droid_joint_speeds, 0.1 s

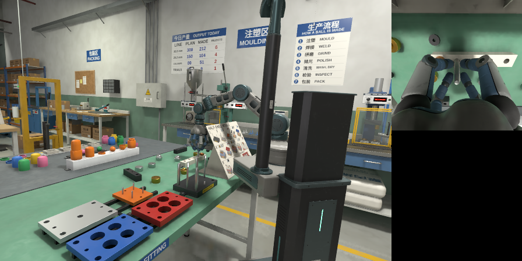R joints 30 -77 45 74 0 61 -41, 531 268 885, 0 0 -100, 4 100 0, 27, tips 0 -23 157, 23 0 157, 0 23 157, -23 0 157. Torso joints 579. Base. Camera -813 650 1207, 96 -26 -15, -25 -97 5

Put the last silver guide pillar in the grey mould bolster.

[0.00, 0.00, 0.00, 0.00, 0.00, 0.00, 0.00, 0.95, 0.000, 0.055, 0.000, -0.057, 0.000, 0.000, 0.000, -0.056, 0.000, 0.055, 0.000, 0.000, 0.000, 0.000, 0.000, 0.00]
